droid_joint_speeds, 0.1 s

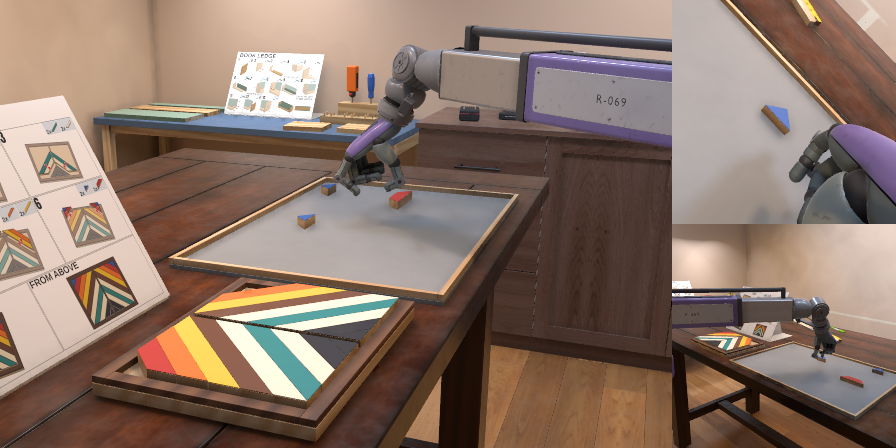R joints 36 91 155 18 -74 -46, 625 -352 60, -21 -2 -98, 97 12 -21, 23, tips 16 19 106, 17 77 105, 7 36 87, -9 32 78, -18 32 70. Torso joints 680. Base. Camera 227 983 392, 32 -91 -27, -94 -33 1

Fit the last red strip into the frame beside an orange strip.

[0.34, -0.03, 0.145, 0.06, 0.04, -0.12, 0.76, 0.000, 0.000, 0.000, 0.000, 0.000, 0.000, 0.000, 0.000, 0.000, 0.000, 0.000, 0.000, 0.000, 0.000, 0.000, 0.000, 0.000, 0.000, 0.00]
